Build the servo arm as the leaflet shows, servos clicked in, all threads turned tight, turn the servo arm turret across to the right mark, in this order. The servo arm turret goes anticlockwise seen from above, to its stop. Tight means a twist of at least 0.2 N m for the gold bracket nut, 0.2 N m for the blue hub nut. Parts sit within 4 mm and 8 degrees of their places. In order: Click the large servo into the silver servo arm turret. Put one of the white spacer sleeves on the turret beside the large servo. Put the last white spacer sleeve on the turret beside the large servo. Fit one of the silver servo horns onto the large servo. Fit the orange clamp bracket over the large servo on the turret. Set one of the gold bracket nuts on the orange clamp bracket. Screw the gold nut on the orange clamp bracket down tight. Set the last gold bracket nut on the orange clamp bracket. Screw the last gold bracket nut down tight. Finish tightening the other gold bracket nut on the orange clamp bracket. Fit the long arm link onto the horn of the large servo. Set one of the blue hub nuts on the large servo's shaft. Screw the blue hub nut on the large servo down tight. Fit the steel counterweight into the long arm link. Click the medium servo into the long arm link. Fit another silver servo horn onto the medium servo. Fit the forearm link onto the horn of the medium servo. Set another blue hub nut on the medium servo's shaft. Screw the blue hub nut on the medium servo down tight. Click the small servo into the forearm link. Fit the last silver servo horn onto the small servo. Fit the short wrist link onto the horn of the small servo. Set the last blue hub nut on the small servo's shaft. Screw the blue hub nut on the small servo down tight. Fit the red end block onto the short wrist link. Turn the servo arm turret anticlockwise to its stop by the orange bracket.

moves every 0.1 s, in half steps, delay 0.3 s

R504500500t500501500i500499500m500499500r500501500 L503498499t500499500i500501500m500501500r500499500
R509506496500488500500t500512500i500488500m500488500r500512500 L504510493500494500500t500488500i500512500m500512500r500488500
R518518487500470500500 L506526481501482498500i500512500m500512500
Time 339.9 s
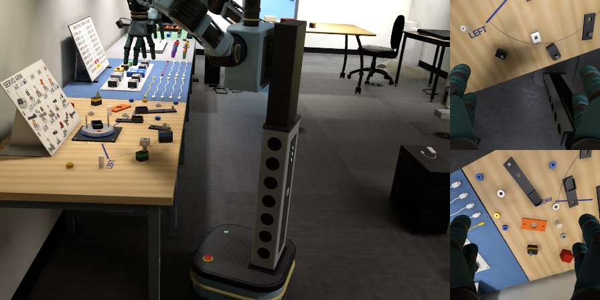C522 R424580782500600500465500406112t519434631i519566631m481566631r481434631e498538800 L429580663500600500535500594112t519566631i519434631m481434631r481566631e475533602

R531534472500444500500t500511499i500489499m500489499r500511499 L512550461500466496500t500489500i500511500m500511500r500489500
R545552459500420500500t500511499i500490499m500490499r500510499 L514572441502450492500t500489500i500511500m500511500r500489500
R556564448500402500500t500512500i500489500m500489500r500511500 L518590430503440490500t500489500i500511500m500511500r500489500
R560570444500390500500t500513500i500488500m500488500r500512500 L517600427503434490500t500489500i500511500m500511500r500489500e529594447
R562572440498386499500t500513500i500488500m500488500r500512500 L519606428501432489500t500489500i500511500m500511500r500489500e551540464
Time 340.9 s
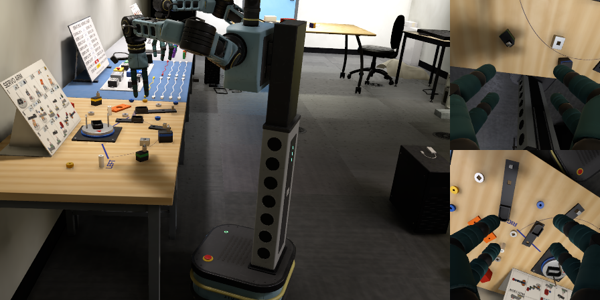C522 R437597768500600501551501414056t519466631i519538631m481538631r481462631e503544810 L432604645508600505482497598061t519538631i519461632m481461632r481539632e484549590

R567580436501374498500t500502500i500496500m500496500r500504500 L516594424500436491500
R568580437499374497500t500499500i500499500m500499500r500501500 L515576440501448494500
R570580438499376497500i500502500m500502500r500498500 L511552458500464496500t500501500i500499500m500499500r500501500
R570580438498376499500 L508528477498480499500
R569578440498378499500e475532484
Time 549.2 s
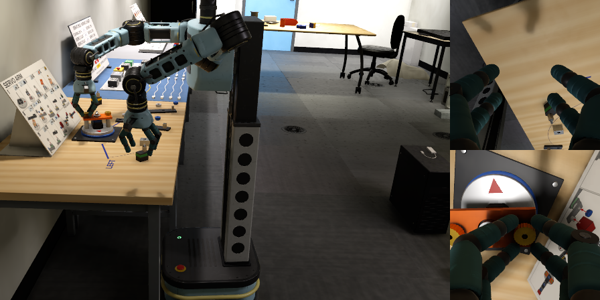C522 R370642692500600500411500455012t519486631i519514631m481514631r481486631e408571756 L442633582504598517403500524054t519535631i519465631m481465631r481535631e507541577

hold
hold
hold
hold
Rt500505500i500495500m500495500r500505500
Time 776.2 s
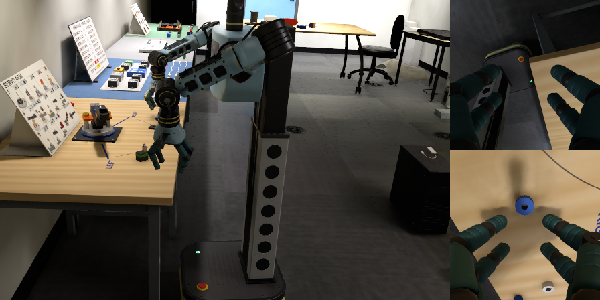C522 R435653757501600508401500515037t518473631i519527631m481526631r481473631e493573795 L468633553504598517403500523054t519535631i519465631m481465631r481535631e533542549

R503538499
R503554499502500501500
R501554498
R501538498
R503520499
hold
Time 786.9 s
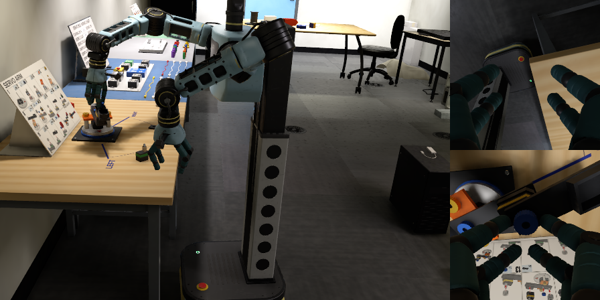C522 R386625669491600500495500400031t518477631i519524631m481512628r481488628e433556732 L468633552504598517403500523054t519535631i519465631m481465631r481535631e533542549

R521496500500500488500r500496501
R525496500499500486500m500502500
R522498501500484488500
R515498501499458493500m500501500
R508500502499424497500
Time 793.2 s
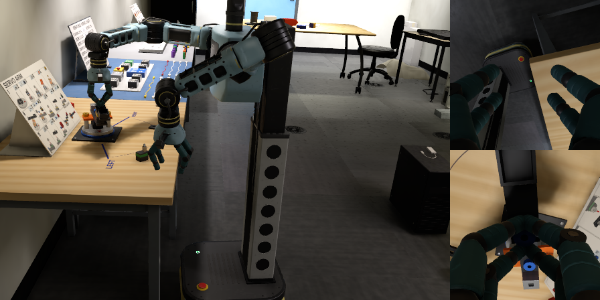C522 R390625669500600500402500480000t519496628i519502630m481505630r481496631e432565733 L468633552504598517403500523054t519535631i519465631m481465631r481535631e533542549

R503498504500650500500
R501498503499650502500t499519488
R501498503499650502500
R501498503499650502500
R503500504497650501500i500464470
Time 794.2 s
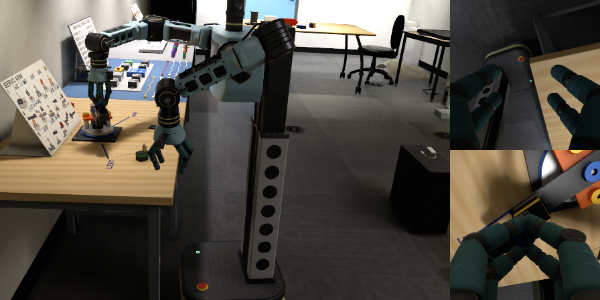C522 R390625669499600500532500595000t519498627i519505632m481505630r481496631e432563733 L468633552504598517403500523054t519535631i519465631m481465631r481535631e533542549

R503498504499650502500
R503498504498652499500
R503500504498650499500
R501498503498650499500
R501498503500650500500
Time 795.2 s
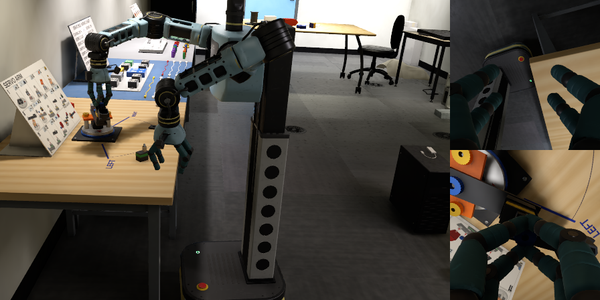C522 R390625669500600500572500430000t519498627i519505632m481503629r481497631e432559732 L468633552504598517403500523054t519535631i519465631m481465631r481535631e533542549

R501498503500570500500
R501498503500538500500
Rt500517491i500464472m500470478r500536472
Rt500512494i500471480m500477485r500529480
hold
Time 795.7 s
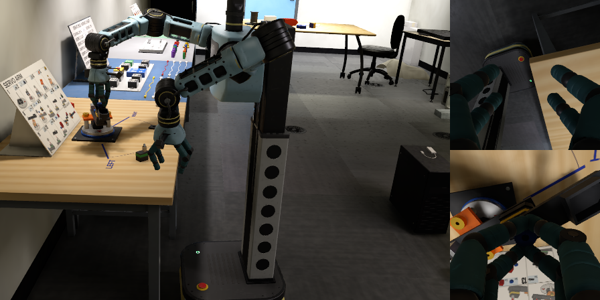C522 R390625669500600500483500401000t519498627i519505632m481504629r481495632e433557732 L468633552504598517403500523054t519535631i519465631m481465631r481535631e533542549

Rm500476485
Rt499510495i500473482m500479487r500526482
R503498504t499502499i500486491m500490494r500513491
R503498504500484500500t499492503i500502498m500504501r500497498
R503498504500458500500t500488504i500509500m500509502r500491500
R503498504500422500500i500511501m500509502r500493500
R502498501500390500500t500493502i500509501m500508502
R502500501500366500500t500498500
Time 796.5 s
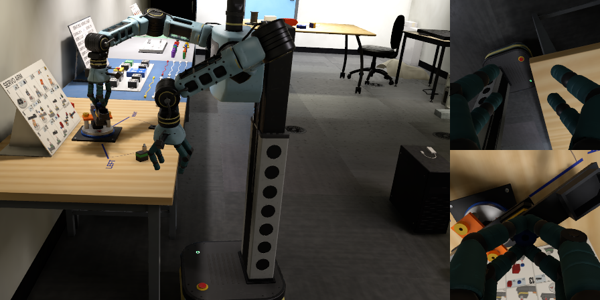C522 R390625669500600501477501403000t519497627i519505631m481505629r481494631e433557731 L468633552504598517403500523054t519535631i519465631m481465631r481535631e533542549

R502500501500356500500i500501500m500502500r500499500
R502500501500352500500t500501500
R503500504500352500500m500499500
R503500504500350500500
R504500502500350500500i500499500
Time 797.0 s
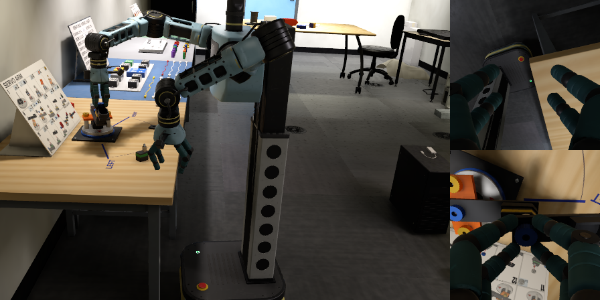C522 R390625669500600500550500413014t519485631i519515631m481515631r481486631e433559732 L468633552504598517403500523054t519535631i519465631m481465631r481535631e533542549

R502498501502350501500e499504497
R502498501502350501500
R504498502502350501500
R503500504500352500500
R503500504500352500500
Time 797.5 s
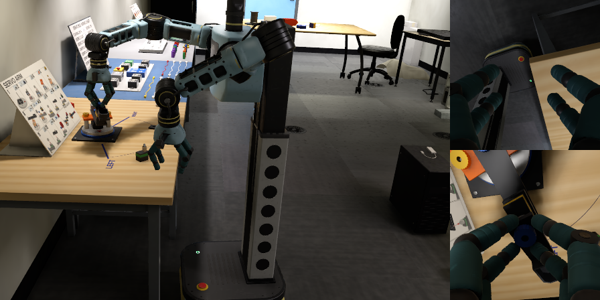C522 R390625669500600500600500500012t519486631i519514631m481514631r481486631e432561733 L468633552504598517403500523054t519535631i519465631m481465631r481535631e533542549

R501498503500350500500
R502498501500350500500
R502500501500350500500
R501500503500352500500
R503500504500352500500
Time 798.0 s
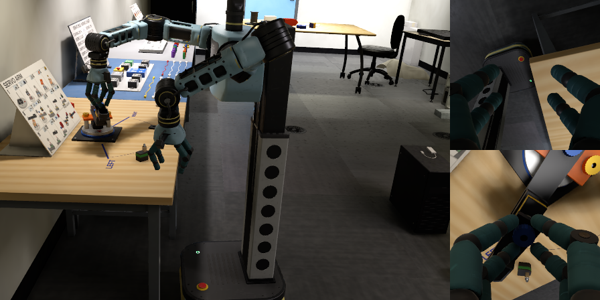C522 R390625669500600500549500587012t519486631i519514631m481514631r481486631e432562733 L468633552504598517403500523054t519535631i519465631m481465631r481535631e533542549

R503498504500350500500
R503498504500350500500
R501498503500350500500e498500495
R501500503500350500500
R502500501500350500500
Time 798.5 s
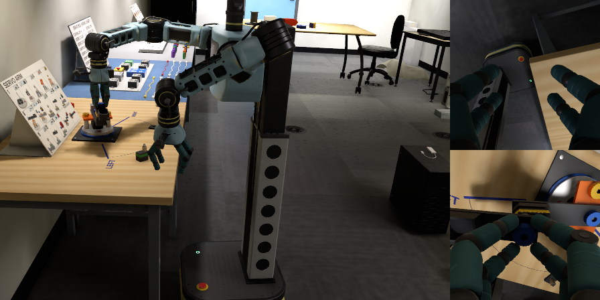C522 R390625669500600500449500586012t519486631i519514631m481514631r481486631e432564733 L468633552504598517403500523054t519535631i519465631m481465631r481535631e533542549

R502500501502350501500
R503498504502362501500
R503498504500380500500
R503498504501412498500
R502498501501448498500
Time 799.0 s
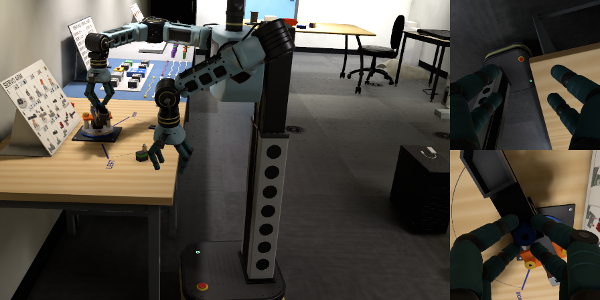C522 R390625669500600500400500507012t519486631i519514631m481514631r481486631e432565734 L468633552504598517403500523054t519535631i519465631m481465631r481535631e533542549

R502500501500476500500
hold
hold
hold
Rt500506500i500495500m500495500r500505500
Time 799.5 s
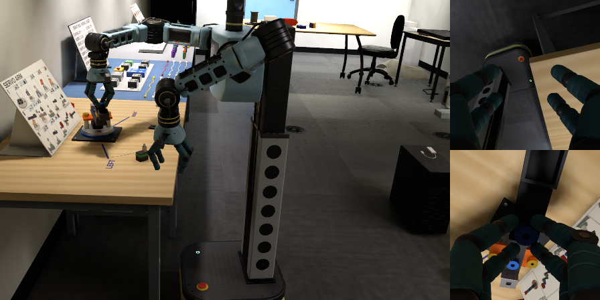C522 R390625669500600500419500442012t519486631i519514631m481514631r481486631e432566733 L468633552504598517403500523054t519535631i519465631m481465631r481535631e533542549

hold
R502498501t500506500i500494500m500495500r500505500
Rt500506500i500494500m500494500r500506500
Rt500503500i500496500m500497500r500504500
Rt500508496i500488494m500488494r500512494
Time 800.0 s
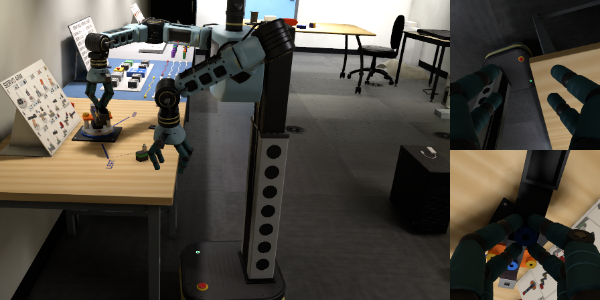C522 R390625669500600500419500441003t519491631i519510631m481510631r481490631e432566734 L468633552504598517403500523054t519535631i519465631m481465631r481535631e533542549

Rt500514491i500478487m500478487r500521487
Rt500521488i500470481m500470481r500529481
R503498504500504500500t500520489i500471481
R503498504500528500500m500472482
R503498504500558500500
R501498503500596500500
R501498503500624500500t499520488i500470479m500471480r500529480
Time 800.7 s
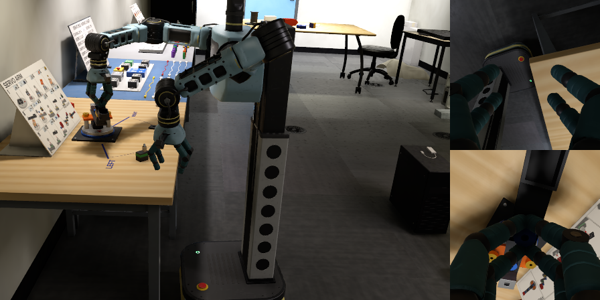C522 R390625669500600500419500441000t519496630i519506631m481505630r481495630e432566733 L468633552504598517403500523054t519535631i519465631m481465631r481535631e533542549

R501498503500640500500t499522486i500467476m500468476r500532477
R503498504499648502500t499522485i500466473m500465473r500535473e502490501
R503498504499650502500t499523484i500464471m500464471r500536471
R503498504499650502500
R503498504499650502500
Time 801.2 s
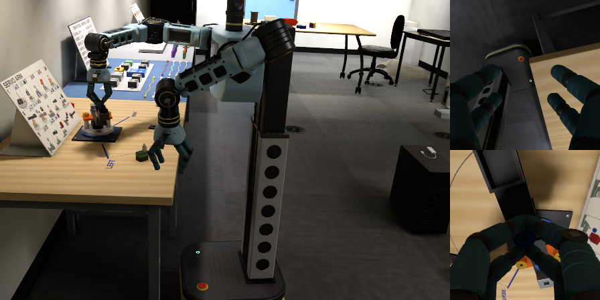C522 R390625669500600501400500502000t519498629i519504630m481505630r481495630e432566733 L468633552504598517403500523054t519535631i519465631m481465631r481535631e533542549

R502498501499650502500
R502498501497650501500
R502498501498650499500
R503498504500650500500r500534473e502486496
R503498504500650500500
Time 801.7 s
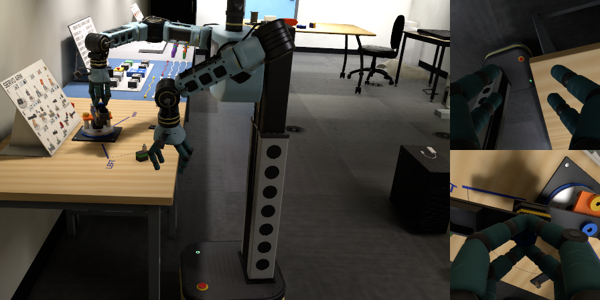C522 R390625669500600501452499588000t519497630i519505631m481505630r481496630e432564733 L468633552504598517403500523054t519535631i519465631m481465631r481535631e533542549

R503498504500650500500r500534472
R503498504500650500500
R503498504500650500500
R501498503500650500500
R501500503500650500500
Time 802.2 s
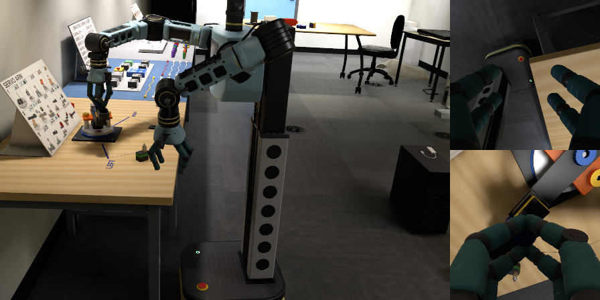C522 R390625669500600500553500585000t519497630i519506631m481503630r481497630e432562733 L468633552504598517403500523054t519535631i519465631m481465631r481535631e533542549

R503500504500650500500
R503498504500650500500
R503498504500650500500
R501498503499650502500r500533473
R501498503499650502500e501488494
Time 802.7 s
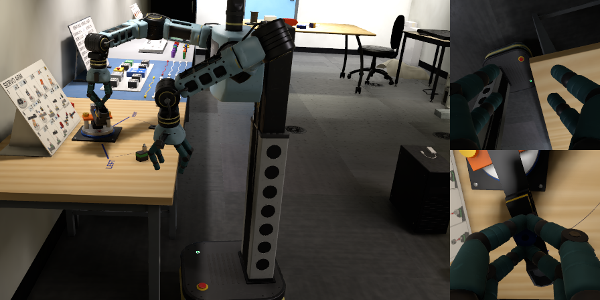C522 R390625669500600500600500495000t519497630i519506631m481504630r481498629e432561733 L468633552504598517403500523054t519535631i519465631m481465631r481535631e533542549

R504498502500650500500
R504498502498646499500m500464471
R504498502498632499500
R502498501499608502500m500463470
R502498501500572500500
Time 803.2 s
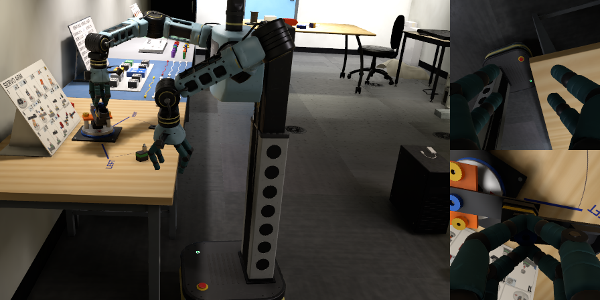C522 R390625669500600500545501411000t519497630i519506631m481505631r481499629e433559732 L468633552504598517403500523054t519535631i519465631m481465631r481535631e533542549

Rm500462469
Rt500523485i500465473m500464472r500529477
Rt500518490i500471481m500470480r500523484
hold
R504498502r500522485
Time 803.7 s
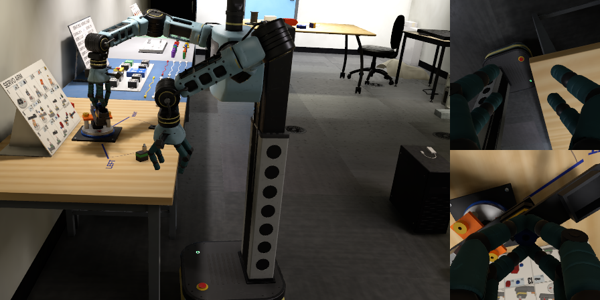C522 R390625669500600501477500403000t519497630i519506631m481507632r481499629e433557731 L468633552504598517403500523054t519535631i519465631m481465631r481535631e533542549

Rt499516491i500474483m500474483r500519487 L494498511502498501500
Rt499506496i500486491m500486491r500507495 L483494527506494501500
R502496501499486502500t499494500i500502498m500501497r500492501 L466490550511490501500
R501498503500462500500t500490501i500508500m500506499r500487503 L449486572515484501500e466516484
R503498504500430500500 L436484588520482502500e431474497
R502500505500398500500t500494501r500491502 L424482602521478503500e398436515
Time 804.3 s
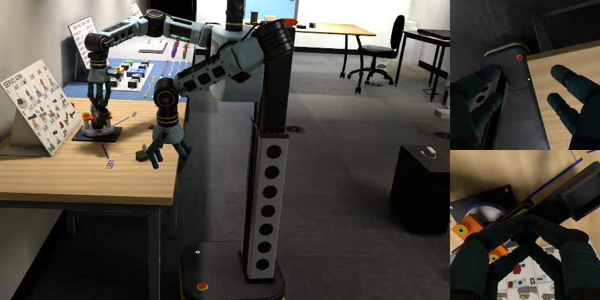C522 R390625669500600500476500403000t519496630i519506631m481508632r481498628e433557731 L466633555503598519402499521054t519535631i519465631m481465631r481535631e533543549

R502500505500372500500r500496501 L416482612524476502500e378418531
R501500503500358500500t500499500 L412482620526476503500e376428539
R502500501500352500500 L411482622526476503500e384446542
R502500501500352500500 L412482620527476505500e394462540
R504498502500350500500 L413482619527474505500e404476539
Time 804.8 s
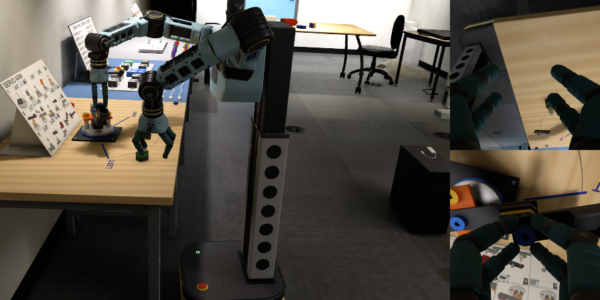C522 R390625669500600500536500407012t519486631i519514631m481514631r481486631e433558732 L452630573500595532400497507054t519535631i519465631m481465631r481535631e519536549

R504498502500350500500 L426484603524478506500e423490529
R504498502500368500500 L451490569518486505500e453502515
R502498501500412500500 L476494535
R504500502500454500500
hold
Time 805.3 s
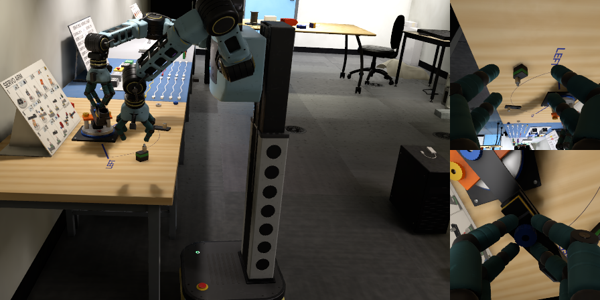C522 R390625669500600500599500485013t519486631i519514631m481514631r481486631e432560733 L434627596492588546401496491054t519535631i519465631m481465631r481535631e497527558

hold
hold
R501498503
hold
L499500497499504506500
L498502492498510512500
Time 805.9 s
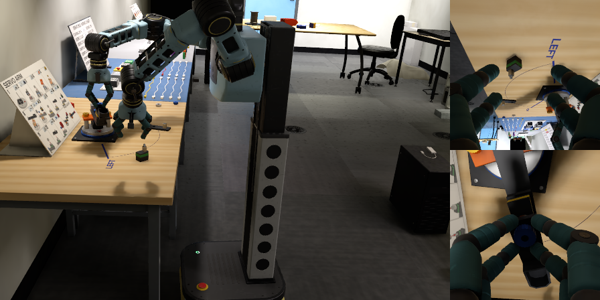C522 R390625669500600500599500514013t519486631i519514631m481514631r481486631e432561733 L432626599490587549401495489054t519535631i519465631m481465631r481535631e495528559

L492504485496518520500
L489508478491526529500
L483510473488532539500
L479512468485540549500e522528473
L476514464481548556500e525534470
L474516463476556564500e530542466
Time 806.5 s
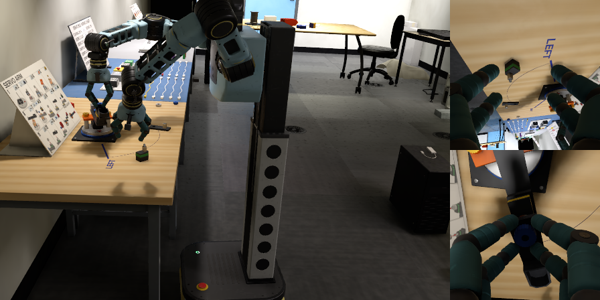C522 R390625669500600500599500514013t519486631i519514631m481514631r481486631e432561733 L431627597486586548401485497054t519535631i519465631m481465631r481535631e496530556

L470518463470562572500e534550464
L466516466463568580500
L464516469456572585500
L462514474448576592500e540578465
L460512485439578599500
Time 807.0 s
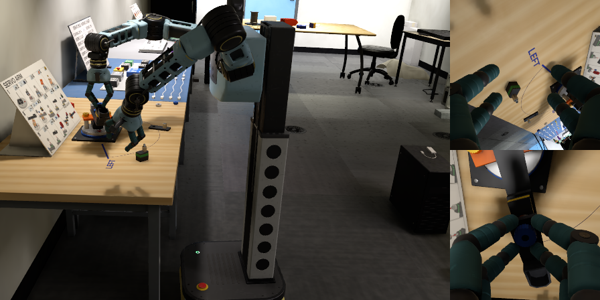C522 R390625669500600500599500514013t519486631i519514631m481514631r481486631e432561733 L425630589468583545420451534054t519535631i519465631m481465631r481535631e502538550

L459508496430578603500
L458500511422576610500
L457492524414574615500
L456476540403570625500
L449444552390564638500e520624502
